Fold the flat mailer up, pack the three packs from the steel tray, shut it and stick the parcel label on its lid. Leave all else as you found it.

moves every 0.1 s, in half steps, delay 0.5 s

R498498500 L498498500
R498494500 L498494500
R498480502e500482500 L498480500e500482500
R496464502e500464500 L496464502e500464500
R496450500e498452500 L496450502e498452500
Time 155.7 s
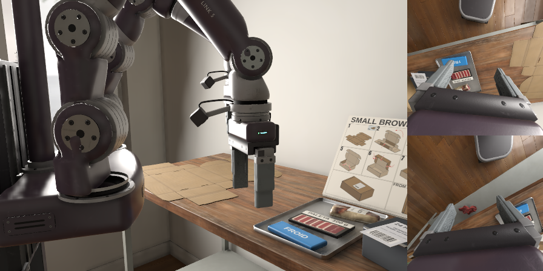C509 R521550396500600500474500597094e472443396 L524537475500600500474500597094e463447483

R496442500e492452499 L496442502e496452502
R498444500e494452500 L498444500e498452500
R498452502e500454500 L498450500e500454500
R498454502e502454500 L498456500e500456500
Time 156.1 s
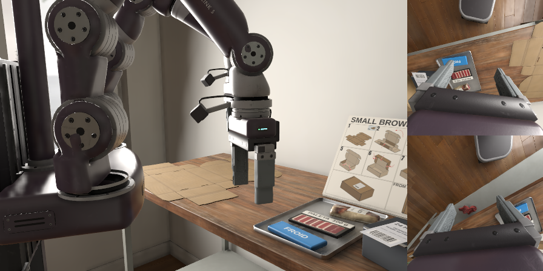C509 R521548396500600500474500597094e472442396 L524534475500600500474500597094e463446483

R498456500e502456500 L498458500e500456500
R498466500e510458499 L498466502e504460500
Re510474501 Le504474500
hold
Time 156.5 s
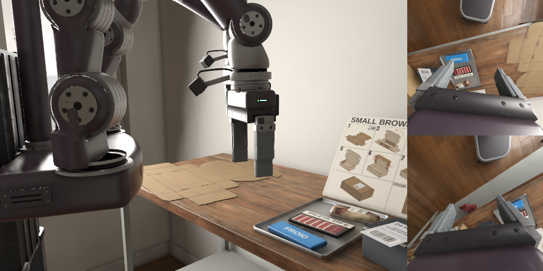C509 R520537396500600500474500597094e471432396 L523523475500600500474500597094e462436483

hold
hold
L496496500
hold
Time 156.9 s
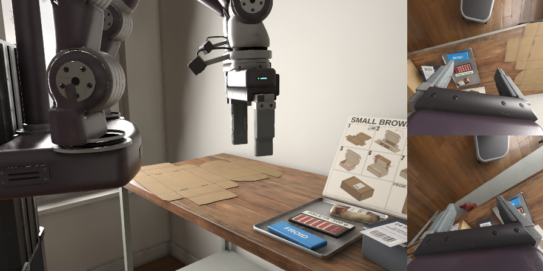C509 R521529396500600500474500597094e472423396 L524516475500600500474500597094e463427483

B500504501
B499512504
B497522508
B496532511
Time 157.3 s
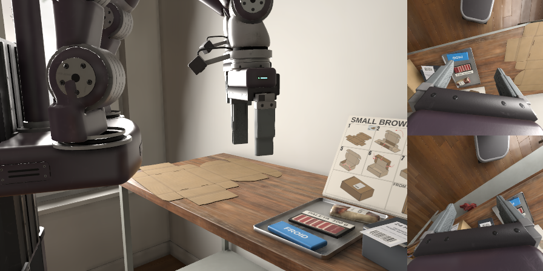C509 R521529396500600500474500597094e472422396 L524516475500600500474500597094e463426483

B496541514
B495548517
B493555520
B492561522
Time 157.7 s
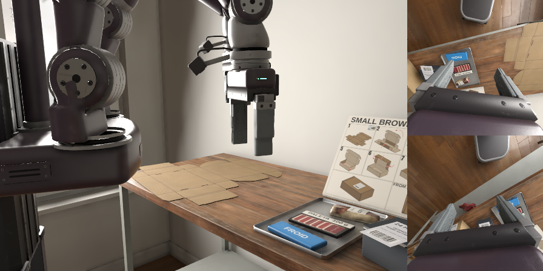C509 R520530398500600500473500596094e472422398 L523516477500600501474500596094e462425485

B492566523
B492569524
B492572525
B491572525
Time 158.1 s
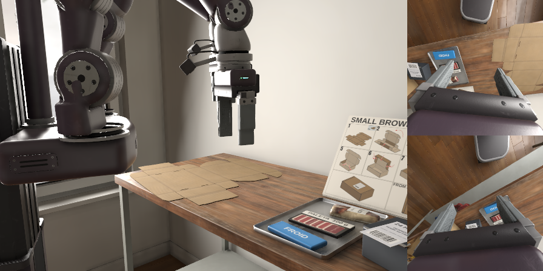C509 R515529420500600500469500595094e467422415 L514516500500600500469500595094e454425502

B491571525
B492569524
B492566523
R499498498 B493561521
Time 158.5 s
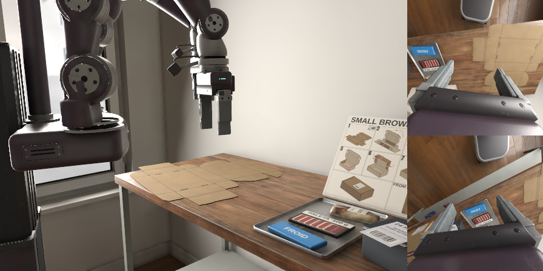C509 R505529452500600500463500593094e458422443 L499516531500600500463500593094e440425528

B493555519
B495548517
B495540515
B497532512
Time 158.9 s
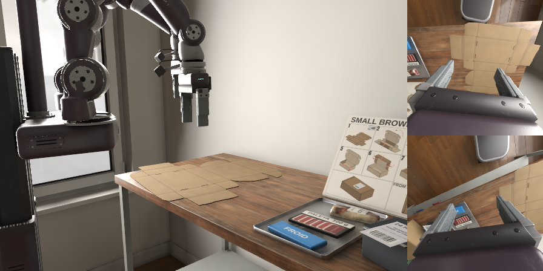C509 R493529485500600500456500590094e447422473 L480516563500600500456500590094e422425556

B497522508
B499513504
hold
hold
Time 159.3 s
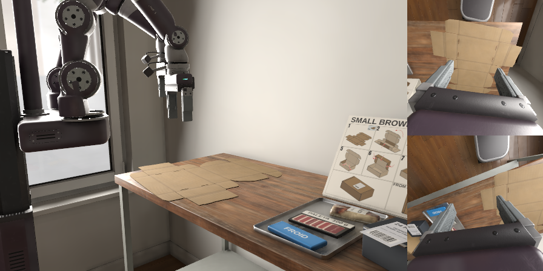C509 R481529510500600500451500587094e436422496 L465516587501600500452500588094e406425578

hold
hold
hold
hold
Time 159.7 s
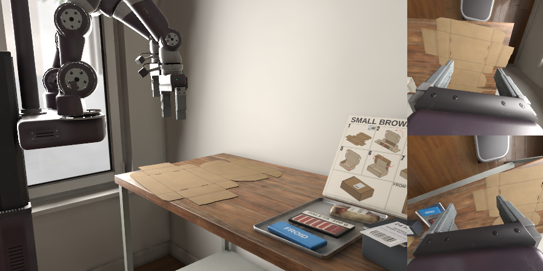C509 R477529519500600500450500586094e431422505 L459516596501600500450500587094e399425587

R503524539 L484532497500524500460
R511550576 L474564489500550500460
R516562597 L471580486500562500460
R518562600 L472578488500562500460
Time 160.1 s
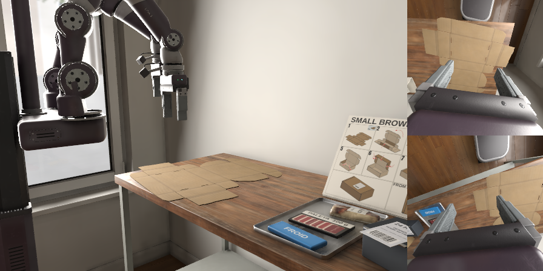C509 R478529518500600500450500586094e431422505 L460516595500600500450500587094e399425587

R516562599 L471578487500562500460
R514562598 L469578487498562499486
R514560598 L467578484498562499500
R514562598 L467578484500562500500
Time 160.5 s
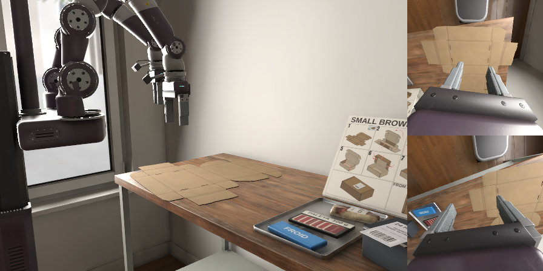C509 R479536528500600499450500586094e436424510 L456524594500600500471500596043e400426587

R517562597 L469578487501562498500
R517562597 L471578487501562498500
R516562599 L469578487500562500500
R514562598 L469576485500560500500
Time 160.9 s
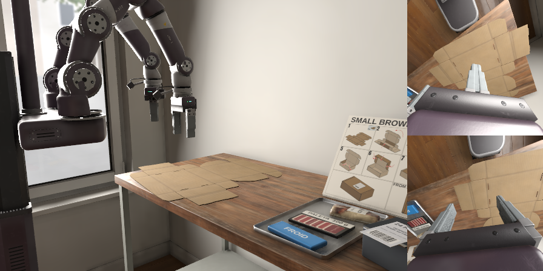C509 R483550550500600499450501586094e451436528 L450544590500600500521500598000e407432586

R515562596 L469578485498562499500
R515558590 L471572486498558499500
R509536558 L482546491500536500500
R502514524 L491516497501514498500
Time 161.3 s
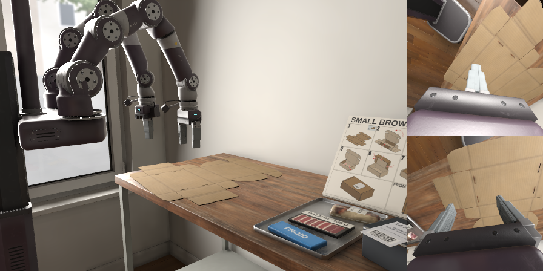C509 R486562568499600499450501586094e456446539 L445559588500600500557500582000e414437586

hold
L497496497
hold
hold
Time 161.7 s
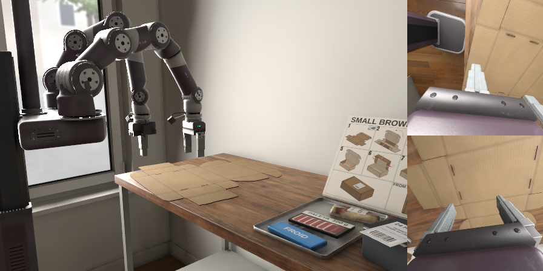C509 R489574587499600499450501586094e459463552 L440574585500600500585501552000e423448585

R504540508500502500500 L484538497
R505580517 L469578493499500502500
R506602519 L460598492
R506596519 L464592494
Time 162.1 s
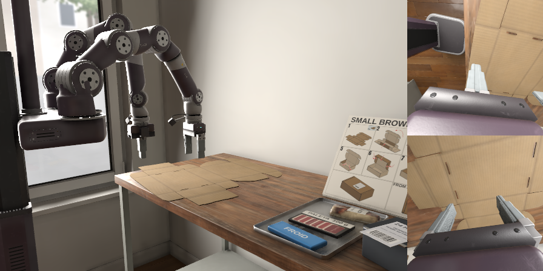C509 R489575588500600500450500586094e459465554 L439575585501600500587499550000e424449584

R500572511 L474568495
R497546503 L484544497
R498530499 L494530498
R497526497 L498524499
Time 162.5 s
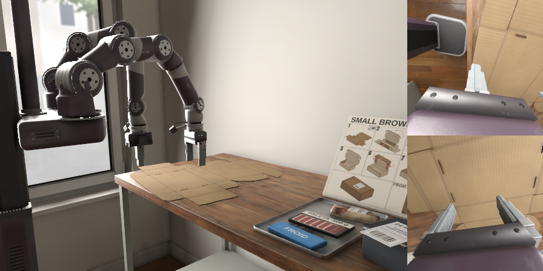C509 R490585590500600500450500587094e461472556 L435585584500600500587500550000e428456584

R499516497 L500514500
Le516506497
R498510499500502500500
hold
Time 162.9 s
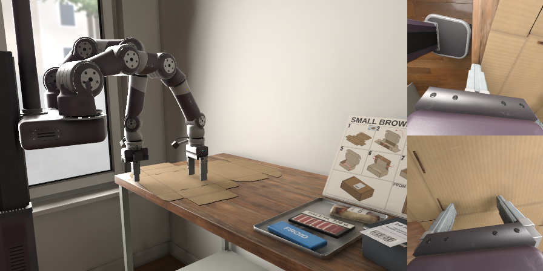C509 R491599593500600500450500587094e463487559 L431599584499600500587501550000e434471583

hold
hold
hold
L500498500
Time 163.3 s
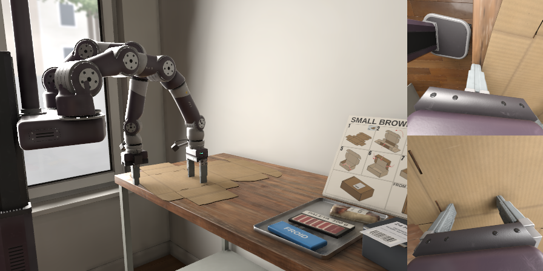C509 R491601592500600500450500587094e463489559 L431602583500600500587500550000e436475584

hold
hold
L500500500
L500502500502500501500
L498502499
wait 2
R495514496 L504500501
R493518495 L509498505
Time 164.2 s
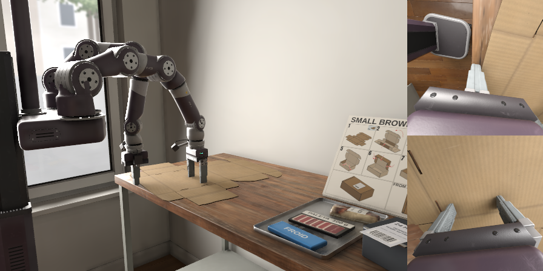C509 R491601592500600500451500587094e463490559 L431602583500600500587500550000e436475584

L514498507
L514498507
R493520495 L513488507
L513476505
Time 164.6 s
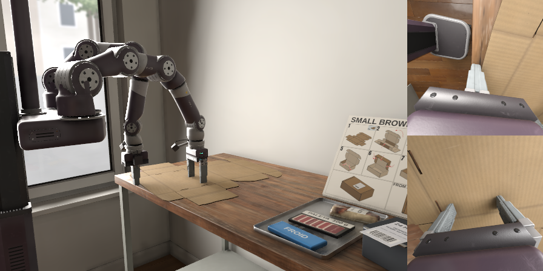C509 R491601592500600500451500587094e463489559 L431602583500600501587500550000e436475583

L516468503
L520464505
L525460509
L530458511
